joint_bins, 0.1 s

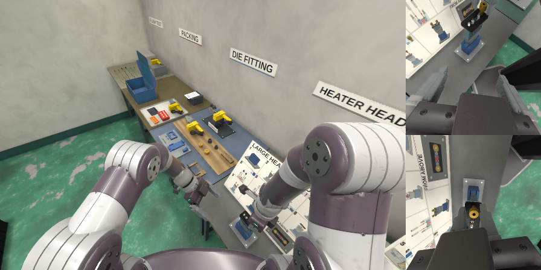R joints 0 2 24 145 4 8 125, 247 -188 165, 2 1 -100, -77 64 -1, 26. L joints -14 6 65 82 57 54 -147, 317 -32 151, -29 -63 -72, -91 42 0, 94. Torso joints 740. Base. Camera 24 1 821, 73 1 -69, 1 -100 0

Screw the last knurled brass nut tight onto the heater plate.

129 125 132 126 133 128 81 71 128 128 128 128 128 128 128 255 128 128 128 128
